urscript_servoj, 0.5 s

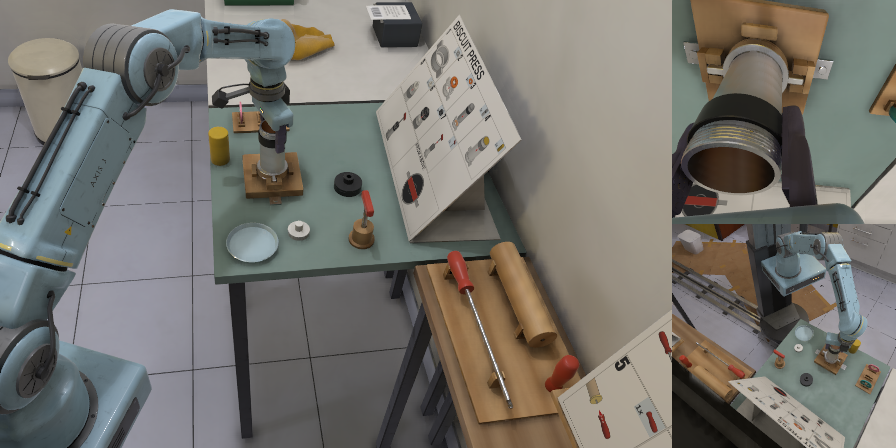R joints 4 55 -15 63 -7 75 6, 705 -120 914, -1 0 -100, 72 70 0, 56. Torso joints 505. Base. Camera -205 -443 1690, 67 11 -74, 26 -96 8
servoj([0.0632, 0.9619, -0.2603, 1.0999, -0.1275, 1.3137, 0.1072])
rq_move(57)
set_torso([0.505])
set_base([0.000, 0.000, 0.0000])

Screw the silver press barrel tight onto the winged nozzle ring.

servoj([-0.0086, 1.0303, -0.5407, 1.0422, 0.0992, 1.3986, 1.0463])
rq_move(97)
set_base([0.000, 0.000, 0.0003])
